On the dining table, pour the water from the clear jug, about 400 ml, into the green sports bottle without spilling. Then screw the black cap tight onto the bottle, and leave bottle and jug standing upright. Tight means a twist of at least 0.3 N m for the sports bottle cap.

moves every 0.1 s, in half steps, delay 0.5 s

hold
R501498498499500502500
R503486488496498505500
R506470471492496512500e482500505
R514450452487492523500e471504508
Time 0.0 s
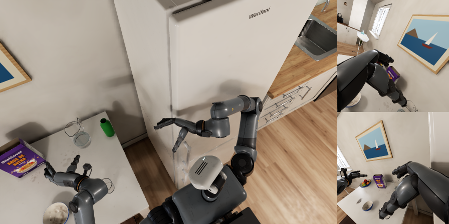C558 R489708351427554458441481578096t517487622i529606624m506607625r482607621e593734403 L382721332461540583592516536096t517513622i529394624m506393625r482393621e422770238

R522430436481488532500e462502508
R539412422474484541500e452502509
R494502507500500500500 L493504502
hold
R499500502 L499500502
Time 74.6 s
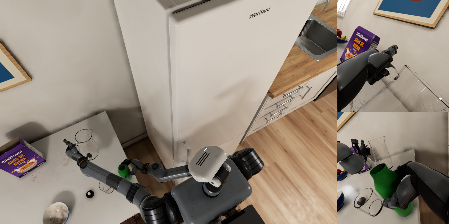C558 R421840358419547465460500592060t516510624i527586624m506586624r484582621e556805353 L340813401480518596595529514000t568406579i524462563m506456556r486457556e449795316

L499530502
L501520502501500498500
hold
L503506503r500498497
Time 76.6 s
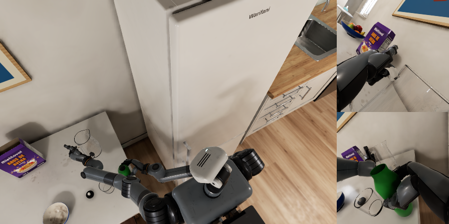C558 R421839357419547465460500592059t516510623i527586624m506586624r484582621e557805353 L336824401468513594593519530000t568406579i524462562m506456555r486458555e441786321

Rt504534493
hold
hold
hold
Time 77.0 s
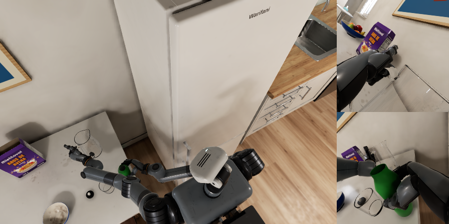C558 R421839357419547465460500592059t516510623i527586624m506586624r484582621e557805353 L336824401468513594594519530000t568406579i524462562m506456555r486458555e441786321

hold
L502506501501500498500i500498497m500498498r500498498
L502504501500500500500i500497509m500501511r500500510
L504502501i501483531m500492536r500490534
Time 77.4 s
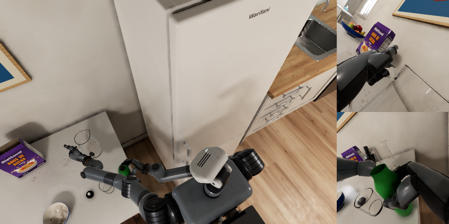C558 R421839357419547465460500592059t516510623i527586624m506586624r484582621e557805353 L336824401468513594594519530000t568406579i524462562m506456555r486458555e441786321

L504500501499498504500i502464540m500462553r498467547
Li503462531m500459542r498464537
Li502476511
Li501489503m500486503r499487504
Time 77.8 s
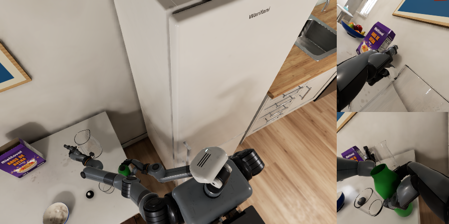C558 R421839357419547465460500592059t516510623i527586624m506586624r484582621e557805353 L336824401468512594594518530000t568406579i524462562m506456555r487459555e442787321

Li501494501
Lm500498500
hold
R502498501
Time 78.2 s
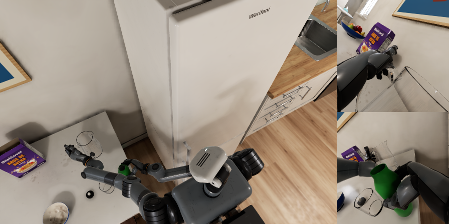C558 R421839358419547465460500592059t516510624i527586624m506586624r484582621e557805353 L336824401467513594593520530000t567405580i526427604m506423610r485429604e442787321

L501500496
L497494482
L493486467
L488474445
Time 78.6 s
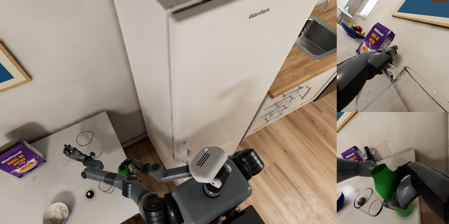C558 R421839358419547465460500592059t516510624i527586624m506586624r484582621e557805353 L336824401467512594593520530000t567405580i527419605m506415611r484421606e442787321

L486466430500502500500
L481478418503510505500
L476496408504520509500
L474504401498528506500e458506422
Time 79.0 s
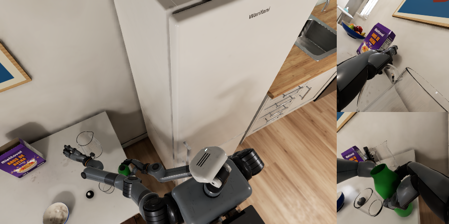C558 R421839358419547464460500592059t516510624i527586624m506586624r484582621e557805353 L336823399467512594593520530000t567405580i527419605m506415611r484421606e445790319

L476500402490530499500
R501498498 L482488416481530493500
L491478435476526489500
L500476450471520486500
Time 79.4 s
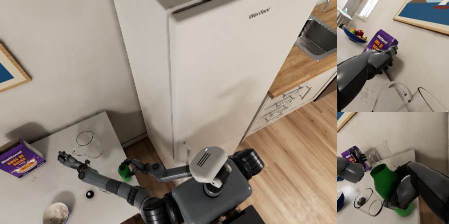C558 R421839358419547465460500592059t516510624i527586624m506586624r484582621e557805353 L333819383472511595594523525000t567405580i527419605m506415611r484421606e446797307

L503476459469518485500
L505476466469516485500
L507478469468516487500
L512482472468514489500
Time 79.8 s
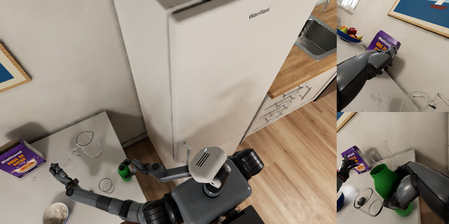C558 R421839357419547465460500592059t516510624i527586624m506586624r484582621e557805353 L329819364493521597598522502000t567405580i527419605m506415611r484421606e438797289

L515484475468512489500
L521490479465512490500
L522494479465512492500
L527500478464510496500
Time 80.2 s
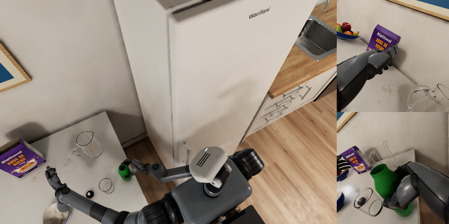C558 R421839358419547465460500592059t516510624i527586624m506586624r484582621e557805353 L330815356509543590598510485000t567405580i527419605m506415611r484421606e434795278

L531506480463508498500
L535514481463506500500
L537520479462504502500
L541530480462502504500
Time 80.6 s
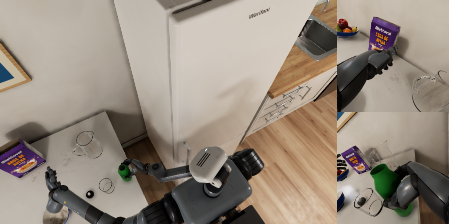C558 R421839358419547465460500592059t516510624i527586624m506586624r484582621e557805353 L334814350521564574597497475000t567405580i527419605m506415611r484421606e431791271

L543536479463500506500
L545544479464498511500
L547550480463496513500
L547556480465494515500
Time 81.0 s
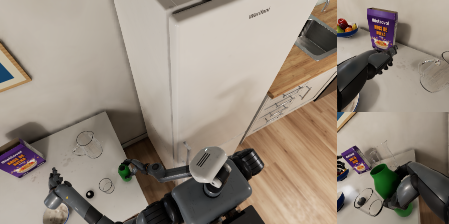C558 R421839358419547464460500592059t516510624i527586624m506586624r484582621e557805353 L341817345524581553596489472000t567405580i527419605m506415611r484421606e431790266

L548560478468494516500
L543556481473492515500
L535550485477492514500
L526538489482494512500
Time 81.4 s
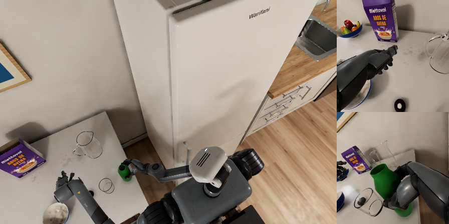C558 R421839357419547464460500592059t516510624i527586624m506586624r484582621e557805353 L350826339518594528597488477000t567405580i527419605m506415611r484421606e435792260

L519526491487496509500
L510512494
L504504499
hold
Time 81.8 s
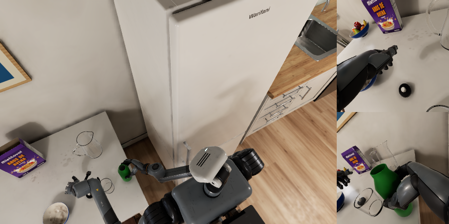C558 R421839357419547465460500592059t516510624i527586624m506586624r484582621e557805353 L359839334506600507599496485000t567405580i527419605m506415611r484421606e442796258

hold
hold
hold
L498500499
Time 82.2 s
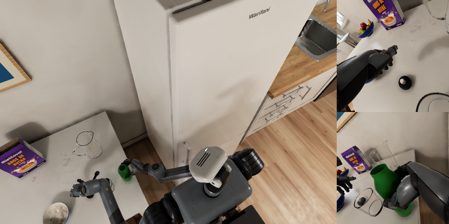C558 R421839358419547465460500592059t516510624i527586624m506586624r484582621e557805353 L362844332500600500599500487000t567405580i527419605m506415611r484421606e444797257

L498500501
hold
hold
hold
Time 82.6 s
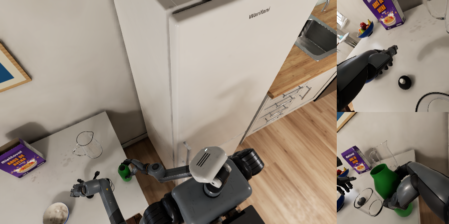C558 R421839358419547465460500592059t516510624i527586624m506586624r484582621e557805353 L362844332500600500599500487000t567405580i527419605m506415611r484421606e444797257

Lt502502501i500499502
Lt511521514i500494511m500497503r500505499
Lt506553533i501485518m500492508r502520491
Lt478580542i502478515m500486511r502533476
